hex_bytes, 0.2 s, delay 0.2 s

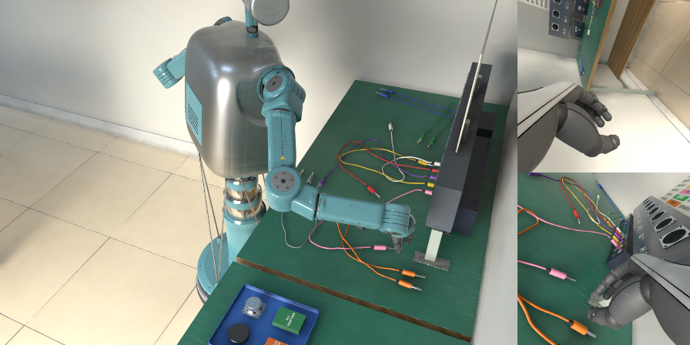R 357 1015 943, 12 99 -1, 52 -5 86, 24, tips 15 27 124, 21 67 125, 4 67 125. L -145 1006 2016, 19 85 50, -94 1 35, 25, tips 15 -27 124, 21 -66 125, 4 -67 125. Base. Camera 1114, -3 62 79, 100 4 0

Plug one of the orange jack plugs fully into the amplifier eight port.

7C978D9017FE81B80BBD8800800800800800800800800800800800800800800800BF3800800800800800800800800800800800800
